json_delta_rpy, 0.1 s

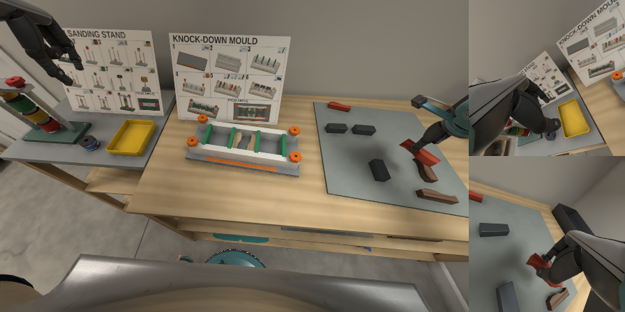R 481 -504 933, 1 -1 -100, 51 -86 1, 5, tips 15 33 124, 15 61 125, 7 45 62. L 466 363 1125, 1 0 -100, -97 -25 -1, 26, tips 15 -18 124, 15 -76 125, 6 -43 74. Base. Camera 165 5 1289, 57 4 -82, 7 -100 0

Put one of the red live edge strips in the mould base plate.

{"right": {"position": {"x": 0.9, "y": 18.8, "z": 0.3}, "rotation": {"roll": -0.1, "pitch": -0.2, "yaw": 7.1}, "grip": 0.00}}
